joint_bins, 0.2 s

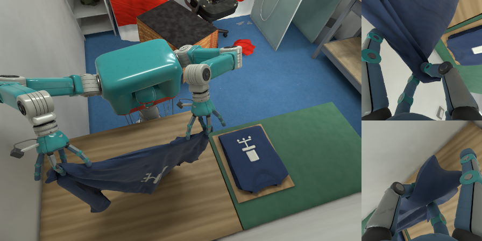R joints 149 82 -111 91 -79 77 41, 519 -372 508, 69 -9 -72, -72 9 -69, 2, tips 0 -8 122, 77 0 122, 0 7 125, -75 0 122. L joints 119 48 -67 81 -92 92 -119, 552 114 454, 59 -6 -81, -81 -4 -59, 0, tips 0 7 121, 76 0 121, 0 -5 125, -76 0 122. Torso joints 373. Base. Camera 834 -116 1132, -46 20 -86, 41 91 0

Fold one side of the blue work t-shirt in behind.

129 126 130 123 125 128 127 0 128 128 128 128 128 128 128 128 128 128 128 128 134 128 129 119 121 124 114 0 128 128 128 128 128 128 128 128 128 128 128 128 128 128 128 128
